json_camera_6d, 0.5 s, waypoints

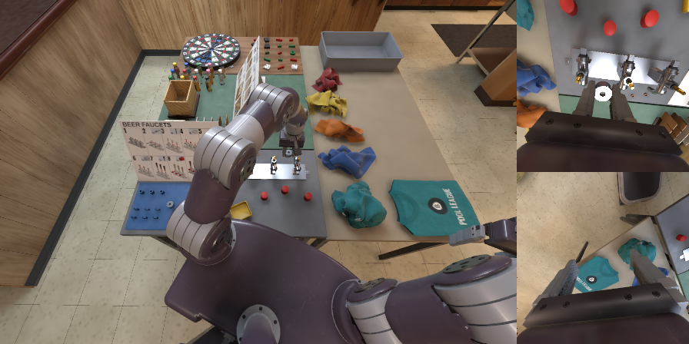R 553 194 531, 0 50 87, -91 -37 21, 94. L 131 -82 911, 0 49 87, -100 -6 4, 29. Base. Head 25 60. Camera 918, 0 -50 -87
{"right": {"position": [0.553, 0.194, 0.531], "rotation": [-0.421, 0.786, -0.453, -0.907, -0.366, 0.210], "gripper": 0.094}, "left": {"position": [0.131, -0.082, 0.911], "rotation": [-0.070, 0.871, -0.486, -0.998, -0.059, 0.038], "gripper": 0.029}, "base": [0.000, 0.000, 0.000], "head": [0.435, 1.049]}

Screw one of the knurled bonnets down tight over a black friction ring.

{"right": {"position": [0.553, 0.194, 0.531], "rotation": [-0.421, 0.786, -0.452, -0.907, -0.365, 0.211], "gripper": 0.094}, "left": {"position": [0.166, -0.079, 0.913], "rotation": [-0.071, 0.871, -0.486, -0.997, -0.059, 0.038], "gripper": 0.024}, "base": [0.000, 0.000, 0.000], "head": [0.435, 1.048]}
